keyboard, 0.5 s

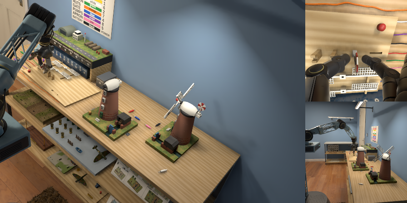R -551 1048 1652, -7 100 6, -75 -10 65, 26, tips 0 -26 176, 30 119 162, 0 23 178, -30 121 160. Base. Camera 1106, 11 58 80, 98 -18 0

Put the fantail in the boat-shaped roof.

> f10
